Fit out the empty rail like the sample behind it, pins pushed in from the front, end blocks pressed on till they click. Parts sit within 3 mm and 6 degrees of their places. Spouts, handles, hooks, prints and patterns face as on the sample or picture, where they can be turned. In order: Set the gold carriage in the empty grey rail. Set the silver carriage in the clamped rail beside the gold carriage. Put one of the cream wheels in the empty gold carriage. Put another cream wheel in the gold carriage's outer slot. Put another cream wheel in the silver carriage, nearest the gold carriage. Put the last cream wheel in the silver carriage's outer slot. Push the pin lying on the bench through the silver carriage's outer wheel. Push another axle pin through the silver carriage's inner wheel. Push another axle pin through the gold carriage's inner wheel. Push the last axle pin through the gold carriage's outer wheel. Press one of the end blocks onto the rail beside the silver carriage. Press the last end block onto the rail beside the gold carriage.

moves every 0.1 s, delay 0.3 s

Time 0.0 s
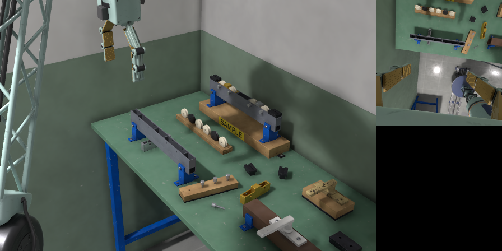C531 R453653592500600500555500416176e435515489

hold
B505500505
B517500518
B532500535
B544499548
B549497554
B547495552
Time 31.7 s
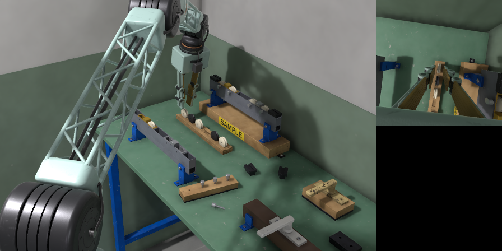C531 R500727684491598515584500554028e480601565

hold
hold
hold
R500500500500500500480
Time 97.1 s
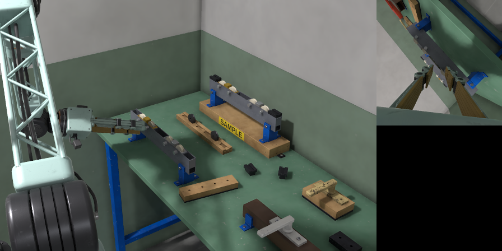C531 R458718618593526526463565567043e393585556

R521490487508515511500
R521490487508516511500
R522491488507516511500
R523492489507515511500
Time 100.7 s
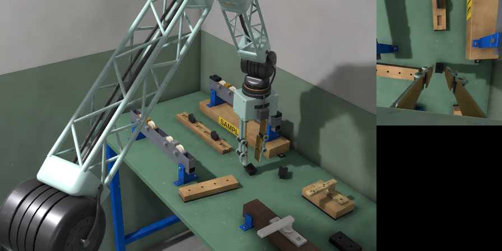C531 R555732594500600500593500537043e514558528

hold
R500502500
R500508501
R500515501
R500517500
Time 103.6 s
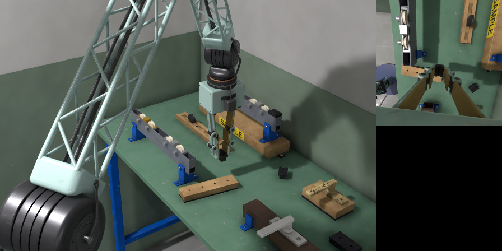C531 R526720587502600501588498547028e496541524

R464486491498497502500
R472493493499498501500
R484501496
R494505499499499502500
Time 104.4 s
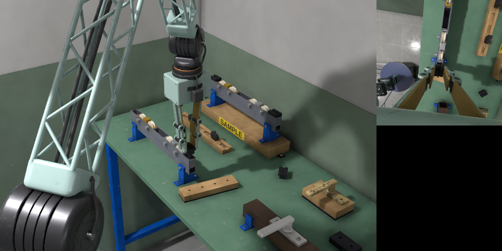C531 R502710581501600500584500555028e479528517

hold
hold
R500506500
R500511500500500499500
R500514500
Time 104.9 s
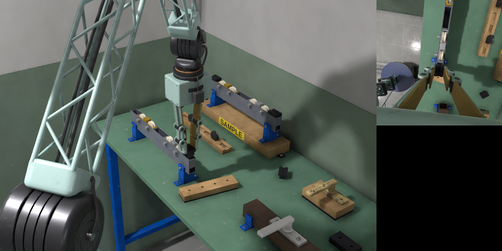C531 R502711581500600500584500555028e479529518

R500511500
R500506500
hold
hold
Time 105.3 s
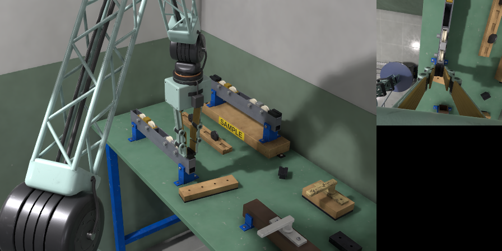C531 R502715581500600500584500555028e480532521

R500506500
R500511500
R500516500
R500520500
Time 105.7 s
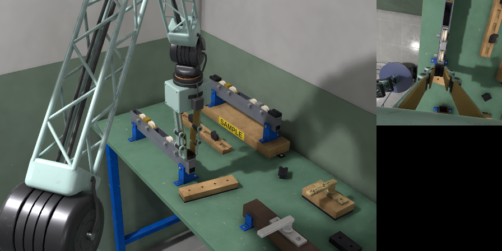C531 R502717581500600500584500555028e480532521

R500521500
hold
hold
R500515500
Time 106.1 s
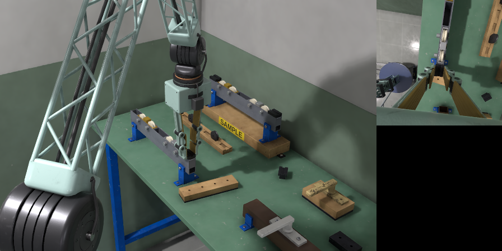C531 R502717581500600500584500555028e481533522

R500508500
R500503500
R500499500
hold
R500498500
hold
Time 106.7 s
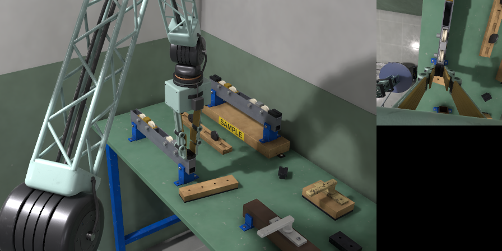C531 R502717581500600500584500555028e480532521

hold
R500498500500500499513
hold
hold
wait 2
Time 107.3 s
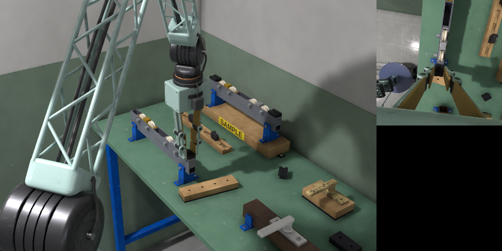C531 R502716581501600501584499555042e480532521

hold
R501493500
R503486500500501500503
R514484501500504500500
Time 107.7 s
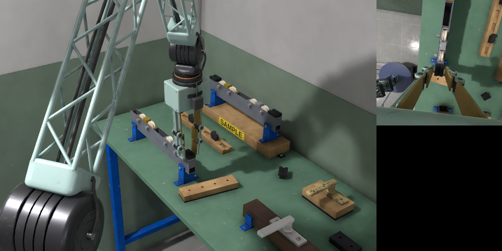C531 R502716581501600500584499555042e480532521

R528489503500507500500
R542498504499511501500
R549505504500514501500
R552511505500516500500
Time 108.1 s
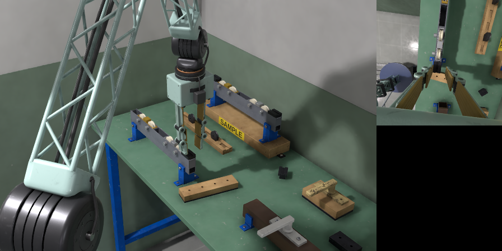C531 R506711581501600501586498551044e480529518

R551513505500516499500
R551514506500516499500
R552514505501516498500
R552513504501516498500
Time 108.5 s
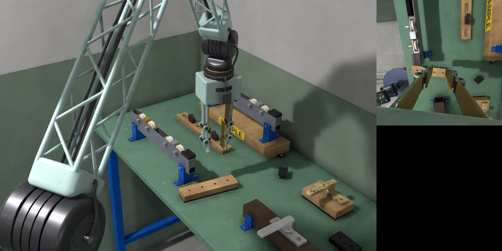C531 R527713583499600499595501532044e493534518

R551513505501516498500
R552514505501516498500
R552514505501516498500
R551515505501516498500
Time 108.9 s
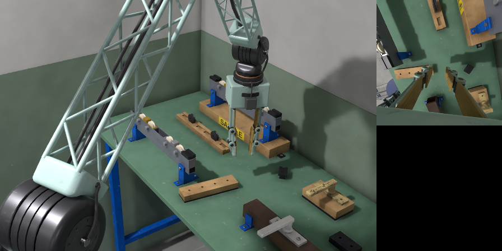C531 R549719585499600499600501509044e507544520

R549516505501516498500
R541517504501512498500
R530517503501508498500
R516514502
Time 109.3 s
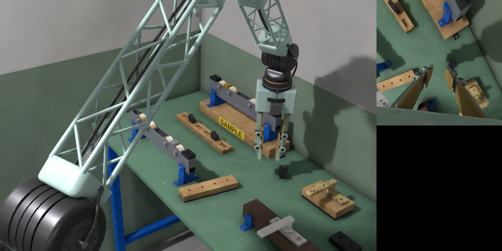C531 R571725587498600499599501485044e521555521

R506509501
R500506501
R499505501500500498500
hold
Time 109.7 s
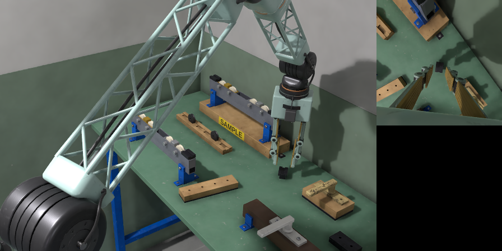C531 R582731588498600500597501474044e529565522

hold
hold
hold
R500509499
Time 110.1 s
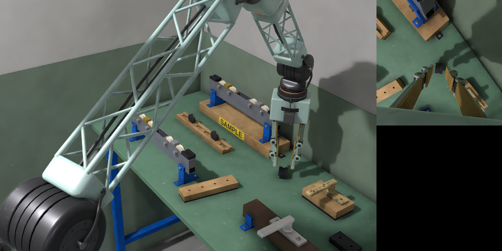C531 R582733589500600500597500474044e529565523

R500516499500501500500
R500519500
R500513500
R500507500
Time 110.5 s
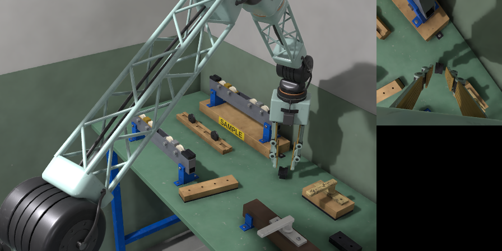C531 R582735588500600500597499474044e529566524

R500503500
hold
hold
R500500500500500500460
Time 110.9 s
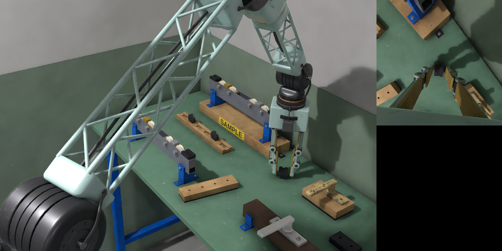C531 R582740589500600500596500474044e531570525

R500500500500500500460
R500500500500500500460
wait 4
R500500500500500500460
R500500500500500500470
hold
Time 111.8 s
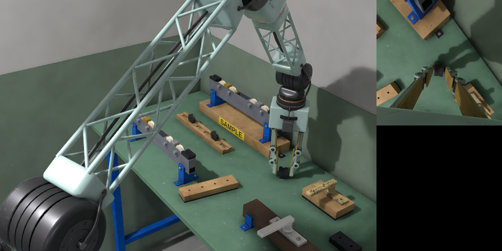C531 R582740588501600500596499474030e531570525

hold
hold
R499499500
R496494502
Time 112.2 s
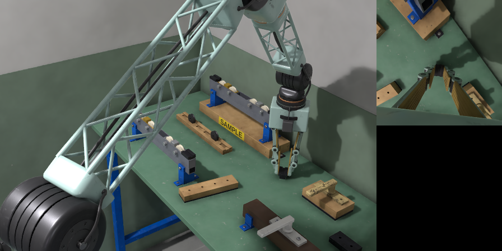C531 R582740588501600500596499474028e531570525

R490489506500499500500
R476485513500497500500
R464484519500494500500
R456484523499492500500
